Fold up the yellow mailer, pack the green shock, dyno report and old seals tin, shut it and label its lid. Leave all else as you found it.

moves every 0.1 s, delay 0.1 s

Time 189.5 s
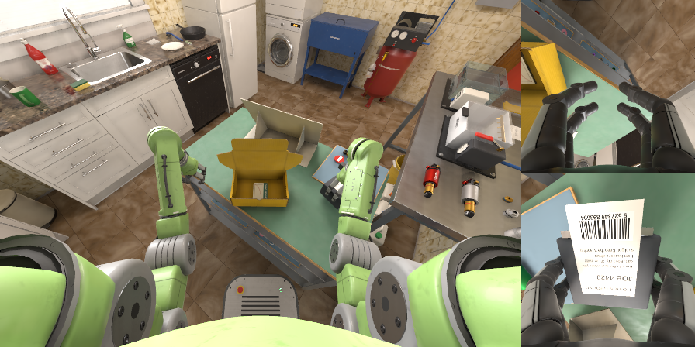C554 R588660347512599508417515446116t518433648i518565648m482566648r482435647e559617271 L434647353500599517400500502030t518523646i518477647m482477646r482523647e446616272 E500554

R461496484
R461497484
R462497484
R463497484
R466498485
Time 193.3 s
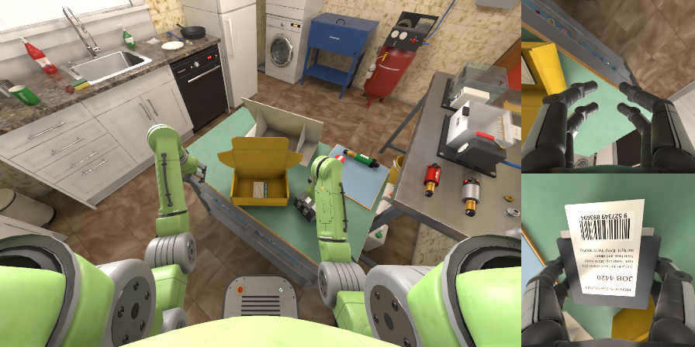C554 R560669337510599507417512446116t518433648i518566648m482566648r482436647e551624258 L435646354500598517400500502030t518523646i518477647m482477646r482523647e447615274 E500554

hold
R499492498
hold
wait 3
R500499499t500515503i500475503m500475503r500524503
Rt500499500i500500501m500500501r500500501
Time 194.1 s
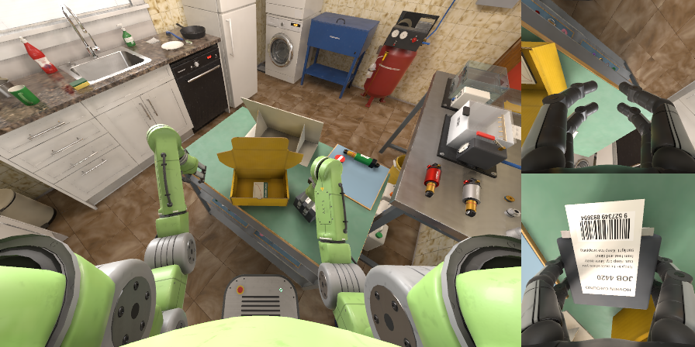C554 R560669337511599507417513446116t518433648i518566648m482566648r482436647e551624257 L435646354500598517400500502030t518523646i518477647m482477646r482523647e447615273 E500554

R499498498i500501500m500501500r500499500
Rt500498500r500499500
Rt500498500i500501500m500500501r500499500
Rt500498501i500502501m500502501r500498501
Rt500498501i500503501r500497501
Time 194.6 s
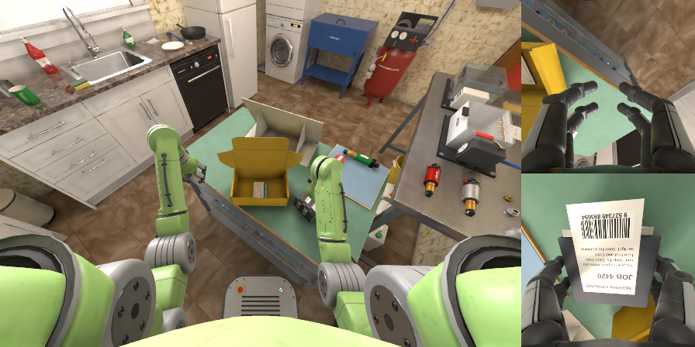C554 R560669338511599508417513446123t518430648i518569647m482569647r482433647e551624258 L435646354500598517400500502030t518523646i518477647m482477646r482523647e447615274 E500554

Rt500499500
hold
Ri500499500r500501500
R500503499
R500507498500500499500
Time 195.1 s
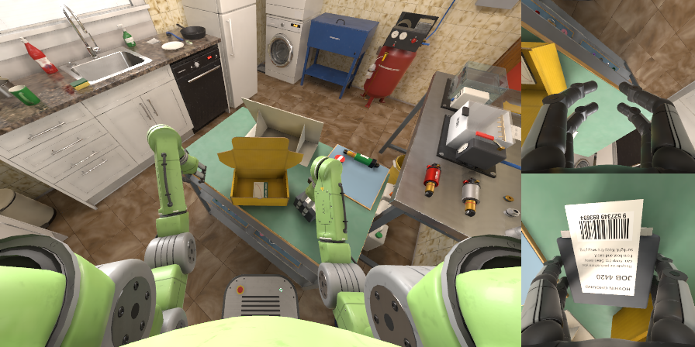C554 R560669338511599508417513446126t518428648i518571648m482571648r482430648e551624258 L435646354500598517400500502030t518523646i518477647m482477646r482523647e447615274 E500554

R500502498
R500489498m500499500
R500479499
R500474499
R501469499t500504499i500497499m500498499r500503499
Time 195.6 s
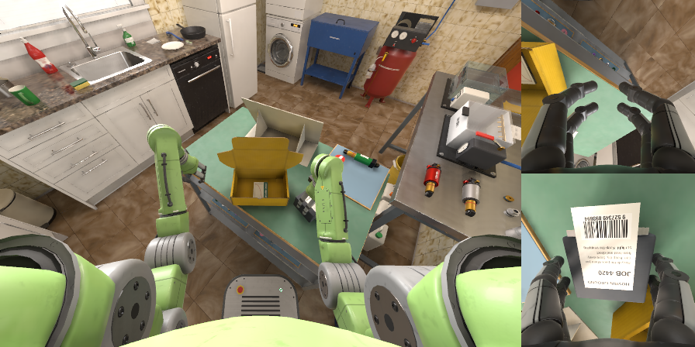C554 R560665337512599508417514446126t518428648i518571648m482571648r482430648e551623258 L435646354500598517400500502030t518523646i518477647m482477646r482523647e447615274 E500554

R503461501500502500500t500510499i500492499m500492499r500508499
R512465509500508501500t500509499i500491499m500491499r500509499
R527481521500518502500t500509499i500491499m500491499r500510499
R539494531500526503500t500507499i500490499m500490499r500509499
R543499534500528503500t500506500i500496500m500496500r500504500
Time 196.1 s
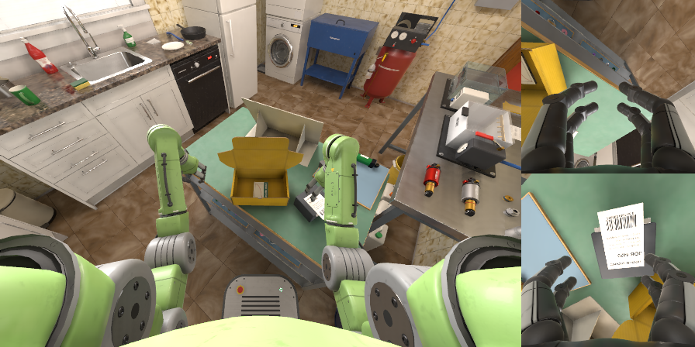C554 R568651344511599506408512462102t518441647i518559647m482559647r482442647e553615266 L435646354500598517400500502030t518523646i518477647m482477646r482523647e448615274 E500554

R543499534500528503500t500505500i500496500m500496500r500503500
R542499533501528503500t500502501i500489501m500489501r500512501
R541502533501529503500t500497500i500498500m500498500r500502500
R540508533501529503500t500501500
R539514533502528503500
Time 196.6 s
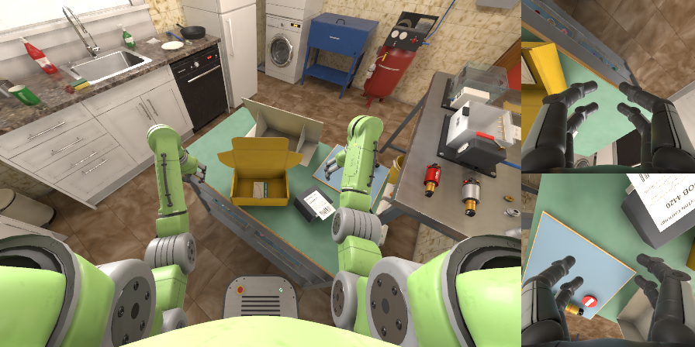C554 R590652361506600500401506513090t518444647i518550647m482550647r482451647e564612288 L435646354500598517400500502030t518523646i518477647m482477646r482523647e447615274 E500554

R538516534502528502500
R536518532502527502500
R532521529502525502500r500499500
R523530520502518501500
R511542510502509500500
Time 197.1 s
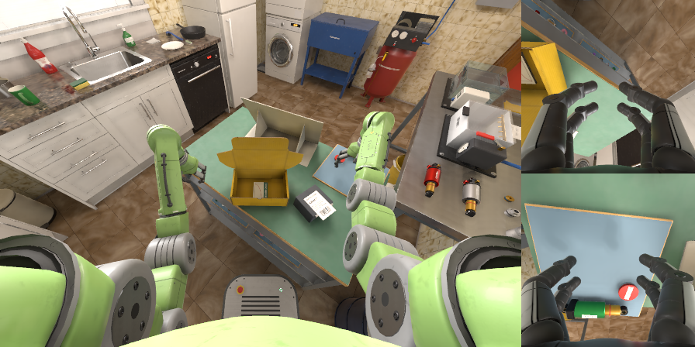C554 R609662377500600498418501557090t518447647i518553647m482553647r482447647e577606306 L435646354500598517400500502030t518523646i518477647m482477646r482523647e447615273 E500554

R502542502
R498529499
R498518499
R498515499
R499513499
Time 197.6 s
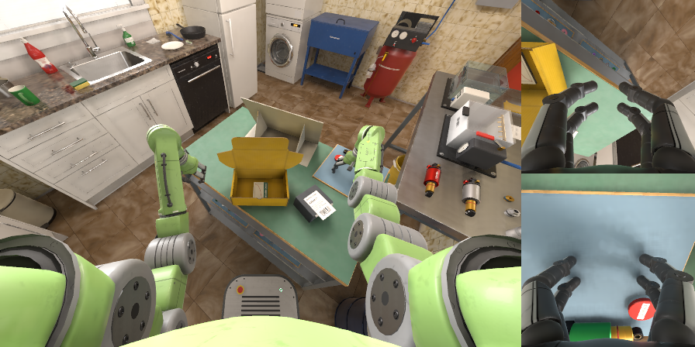C554 R610678379500600499420501560090t518447647i518553647m482553647r482447647e579607309 L435646354500598517400500502030t518523646i518477647m482477646r482523647e447615273 E500554

R499517498
R499519498
hold
R500520497r500501501
Rt500502500r500502501
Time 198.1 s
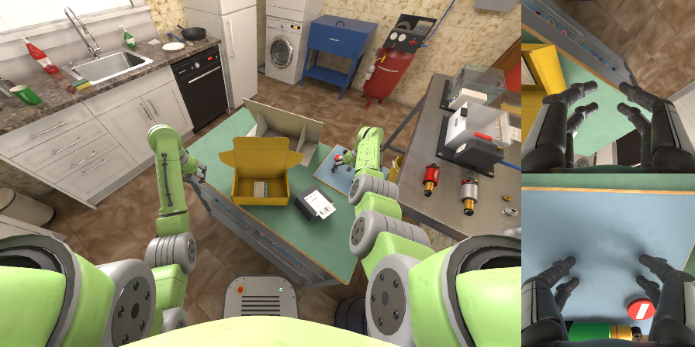C554 R611679381501600501420500560090t518446647i518552646m482552646r482446646e581605312 L435646355500598518400500502030t518523646i518477647m482477646r482523647e448616276 E500554

R500519497
R497520495m500502500
R493520492t501502500i500502501
R488520489r500503501
R484520486t501503500m500503500
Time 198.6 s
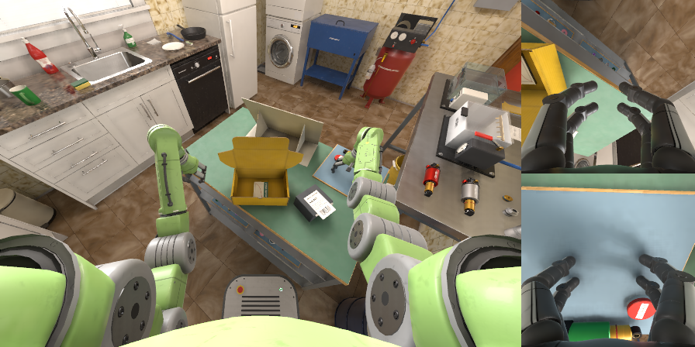C554 R610678380501600502420500560090t518446646i518552646m482552646r482445646e580607310 L435646355500598518400500502030t518523646i518477647m482477646r482523647e448616275 E500554

R481520482i500503502r500504502
R479520480i500504502m500499500r500505502
R479520480t500504501m500499500r500506502
R479520482i500504502r500507501
R480520483r500508501
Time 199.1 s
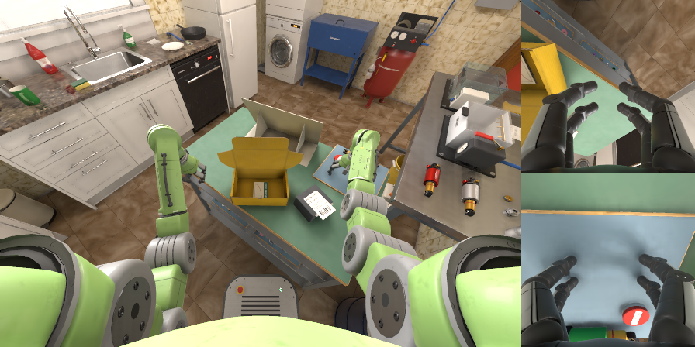C554 R605678376501600503420500560089t518447646i518552646m482554646r482443647e575615304 L435646354500598518400500502030t518523646i518477647m482477646r482523647e447615275 E500554

R481520483r500508501
R481520482r500508501
R480520482i500504501r500508501
R480520482i500503501
R480520482
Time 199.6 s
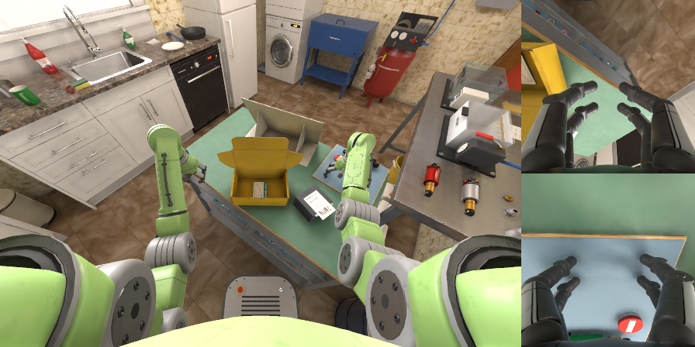C554 R598678372501600503420499560090t518447647i518554647m482554646r482447647e571620299 L435646354500598517400500502030t518523646i518477647m482477646r482523647e447615274 E500554

R483520484r500507501
R487520487t501502500
hold
Ri500501501
hold
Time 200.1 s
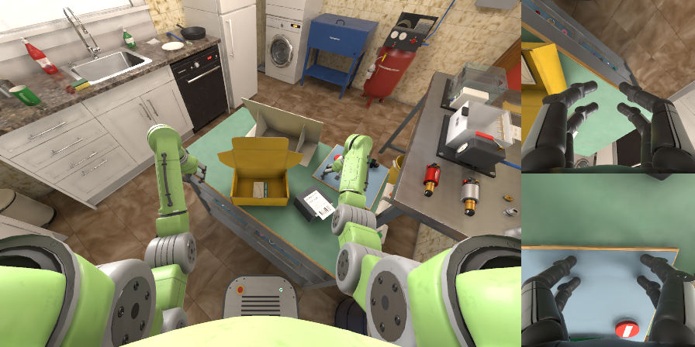C554 R595678370501600503420500560091t519447646i518554646m482554646r482447646e569622296 L435646354500598517400500502030t518523646i518477647m482477646r482523647e447615275 E500554

Rr500506501
hold
Ri500500501 L500501501
Ri500500502
hold
Rt500501501
hold
R494519492i500500501 L500497500502500500500
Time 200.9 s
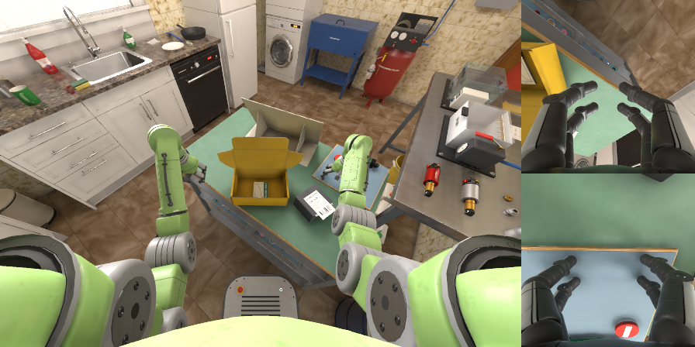C554 R595678370501600502420499560091t519447647i518554647m482554646r482447646e569622296 L435646355500598517400500502030t518523646i518477647m482477646r482523647e447616275 E500554

R494510492i500500501 L500484500510500500500
R494499491t500503500i500498500m500497500 L500470500520500500500
R495484493t500508500i500492500m500491500r500509500 L500462498525500499500
R498467497t500510500i500489500m500487501r500512500 L500463496524500499500
R501455500501499500500t500508499i500489499m500488500r500509499 L499476497515500500500
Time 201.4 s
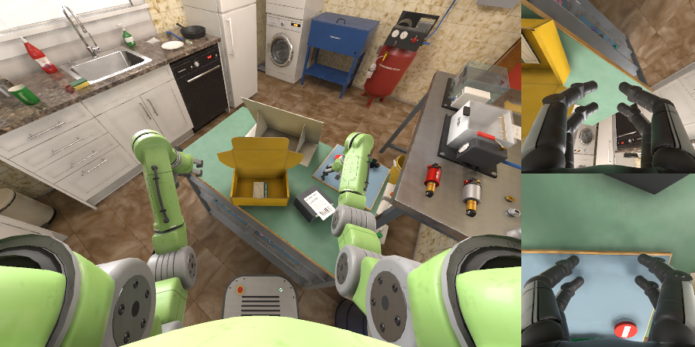C554 R593674367500600500420500560080t519453647i518549647m482548646r482454647e568622294 L435633354501590544400500502030t518523646i518477647m482477646r482523647e448619265 E500554

R505452503500496499500t500505500i500496500m500495500r500505500 L499492498506500500500
R514459511500486496500t500504500i500495500m500496500r500503500
R522469518500476493500t500502500i500488499m500489499r500510499
R527475522500471492500t500513498i500472495m500474495r500525495e508472518 Le500501501
R528476522501471492500t500502500i500498500m500498500r500501500
